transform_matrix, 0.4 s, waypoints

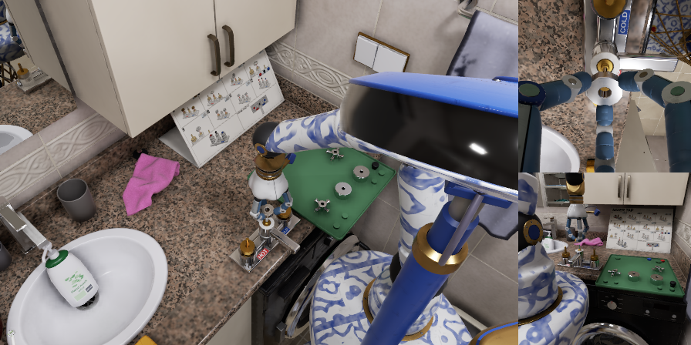R 353 232 147, 0 0 -100, -99 -14 0, 29, tips 0 -23 146, 20 12 146, -19 11 147. Base. Camera -260 428 1071, 61 -17 -77, -26 -97 1
matrix: 0.137 -0.991 0.002 0.353 -0.991 -0.137 0.001 0.232 0.000 -0.002 -1.000 0.147; gripper: 0.029; thumb: 0.000 -0.023 0.146; index: 0.020 0.012 0.146; middle: -0.019 0.011 0.147
base: 0.000 0.000 0.000

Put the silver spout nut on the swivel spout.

matrix: 0.136 -0.991 0.002 0.353 -0.991 -0.136 0.001 0.232 -0.001 -0.002 -1.000 0.129; gripper: 0.014; thumb: 0.000 -0.010 0.140; index: 0.005 0.003 0.138; middle: -0.003 0.001 0.138
